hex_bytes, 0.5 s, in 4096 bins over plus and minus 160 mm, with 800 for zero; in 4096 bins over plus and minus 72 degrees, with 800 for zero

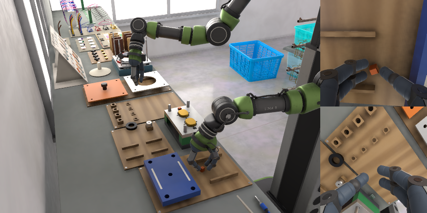R -121 571 1170, 0 100 0, 26 0 97, 15, tips 0 -17 146, 12 14 146, -12 15 146. L 133 706 742, 5 100 4, -96 6 -26, 18, tips 0 18 145, 12 -17 146, -12 -17 147. Base. Camera 737, -1 52 85, 100 3 0

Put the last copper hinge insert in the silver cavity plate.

800800800800800800E2D800800800800800800800800800807805834800800800DE58007EE8018008117FF80081F7F9800800800
